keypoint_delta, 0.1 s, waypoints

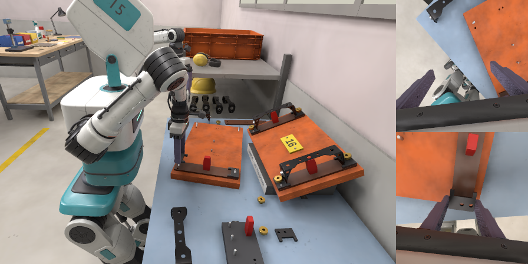R -53 561 828, 0 100 0, -19 0 -98, 58. L -93 388 1152, 0 100 0, 88 0 -47, 128. Base. Camera 1497, 2 47 88, 100 -4 0

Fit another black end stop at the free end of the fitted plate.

R500518501498500489503499509 L500500500 B500500500
